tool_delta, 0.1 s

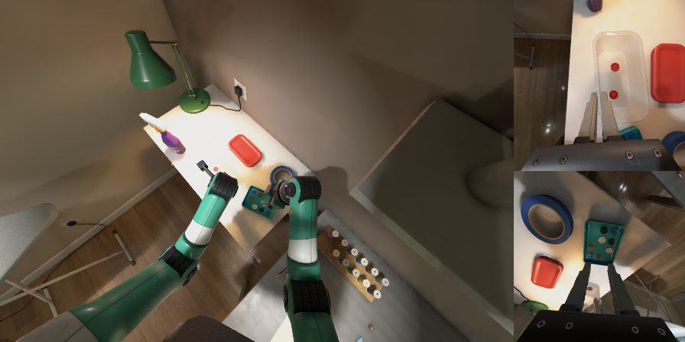R 32 616 137, -32 94 13, -36 1 -93, 31. L -153 643 196, -28 91 31, 65 -6 76, 6. Base. Camera 737, 0 93 36, 100 0 0

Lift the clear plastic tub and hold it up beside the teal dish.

R500500500500500500500 L485482492492500520494 B500500500
